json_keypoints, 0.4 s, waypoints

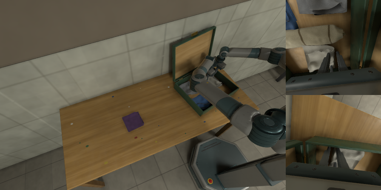R 710 -132 40, -2 10 -99, -98 -19 0, 26. L 696 -57 40, 4 -24 -97, 98 18 0, 26. Base. Camera 51 778 1168, 51 -17 -84, -36 -93 -4
{"right": {"points": [712.7, -144.4, 159.3, 733.1, -128.2, 39.9, 687.7, -136.7, 39.9]}, "left": {"points": [691.3, -27.9, 156.4, 718.9, -52.5, 39.9, 673.5, -60.9, 40.1]}, "base": [0.0, 0.0, 0.000]}

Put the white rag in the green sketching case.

{"right": {"points": [717.5, -143.1, 175.0, 746.9, -125.3, 57.7, 701.5, -133.4, 54.3]}, "left": {"points": [696.8, -26.2, 171.6, 733.4, -49.1, 57.3, 688.1, -57.9, 53.9]}}
